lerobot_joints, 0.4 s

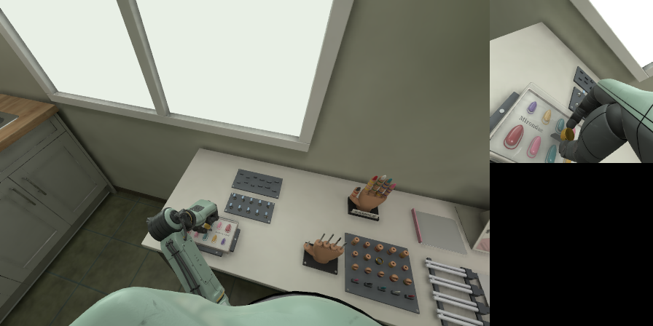R joints -79 4 112 -38 -100 46, 280 407 69, 7 -15 -99, 95 30 2, 11, tips 18 34 149, 21 75 150, 8 54 76, -14 52 67. Torso joints 669. Base. Head 41 49. Camera 89 52 847, 50 44 -75, 66 -75 0
{"j1.pos": -79.4, "j2.pos": 4.4, "j3.pos": 111.5, "j4.pos": -38.1, "j5.pos": -100.4, "j6.pos": 46.4, "grip.pos": 10, "thumb_x.pos": 18.1, "thumb_y.pos": 33.8, "thumb_z.pos": 148.5, "index_x.pos": 21.1, "index_y.pos": 75.1, "index_z.pos": 149.9, "middle_x.pos": 8.2, "middle_y.pos": 53.6, "middle_z.pos": 76.1, "ring_x.pos": -14.2, "ring_y.pos": 51.5, "ring_z.pos": 67.1, "t1.pos": 669.3, "forward.pos": 0.0, "left.pos": 0.0, "turn_left.pos": 0.0, "pan.pos": 41.2, "tilt.pos": 48.6}

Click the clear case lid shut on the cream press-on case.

{"j1.pos": -79.3, "j2.pos": 4.4, "j3.pos": 111.5, "j4.pos": -38.1, "j5.pos": -100.4, "j6.pos": 46.4, "grip.pos": 18, "thumb_x.pos": 18.8, "thumb_y.pos": 28.4, "thumb_z.pos": 148.6, "index_x.pos": 20.1, "index_y.pos": 82.5, "index_z.pos": 149.9, "middle_x.pos": 8.2, "middle_y.pos": 51.9, "middle_z.pos": 86.6, "ring_x.pos": -13.2, "ring_y.pos": 49.6, "ring_z.pos": 77.4, "t1.pos": 669.3, "forward.pos": 0.0, "left.pos": 0.0, "turn_left.pos": 0.0, "pan.pos": 41.1, "tilt.pos": 48.6}
